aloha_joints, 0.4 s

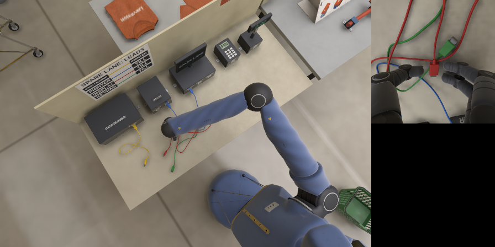R joints 112 9 -124 89 -70 25 123, 793 -15 11, -9 -15 -98, 74 65 -16, 39, tips 0 -32 159, 15 30 161, -15 30 160. Torso joints 570. Base. Camera 633 99 1339, 12 -12 -99, -69 -72 1
[1.953, 0.154, -2.169, 1.549, -1.224, 0.436, 2.154, 0.26, 0.000, -0.032, 0.159, 0.015, 0.030, 0.161, -0.015, 0.030, 0.160, 0.570, 0.000, 0.000, 0.000]

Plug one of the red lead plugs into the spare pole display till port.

[1.952, 0.154, -2.169, 1.548, -1.223, 0.436, 2.153, 0.17, 0.000, -0.025, 0.158, 0.015, 0.022, 0.160, -0.015, 0.022, 0.160, 0.570, 0.000, 0.000, 0.000]
